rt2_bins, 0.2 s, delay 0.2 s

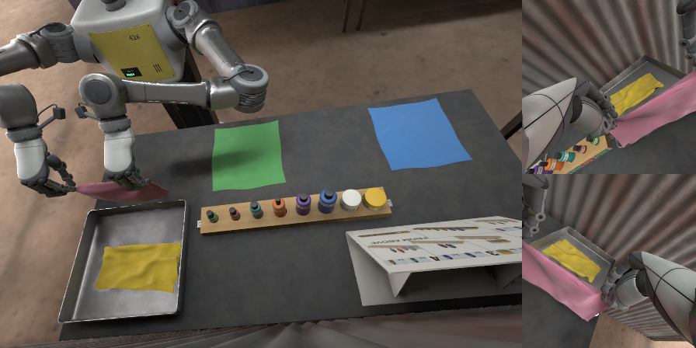R 633 -105 207, 3 0 -100, 100 -2 3, 0, tips 18 44 133, 24 58 135, 6 57 135, -12 52 132. L 644 90 206, 3 0 -100, -100 3 -3, 0, tips 17 -42 133, 26 -57 135, 6 -57 135, -11 -51 131. Base. Camera 989 464 759, -50 -7 -86, 7 99 -12

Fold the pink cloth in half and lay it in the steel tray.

0 128 128 128 128 128 128 254 128 128 128 128 128 128 128 128 128 128 128 128 128 128 128 128 128 128 255 128 128 128 128 128 128 128 128 128 128 128 128 128 128 128
